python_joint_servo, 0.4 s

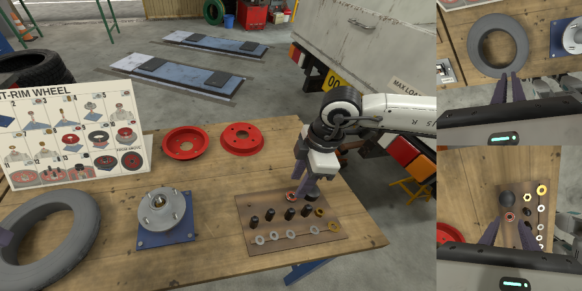R joints 90 62 -102 115 -95 79 -22, 403 -281 898, 0 0 -100, -97 26 0, 49. L joints 109 84 -102 127 96 -95 43, 331 359 998, 0 0 -100, 0 -100 0, 12. Torso joints 394. Base. Camera 149 -13 1364, 68 -11 -72, -16 -99 0
right.servo_j([1.579, 1.082, -1.789, 2.008, -1.654, 1.380, -0.379])
right.gripper.move(0.049)
left.servo_j([1.908, 1.474, -1.783, 2.216, 1.675, -1.650, 0.744])
left.gripper.move(0.012)
torso.move(0.394)
base.move(0.000, 0.000, 0.000)

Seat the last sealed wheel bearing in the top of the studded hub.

right.servo_j([1.496, 1.057, -1.819, 1.977, -1.731, 1.301, -0.364])
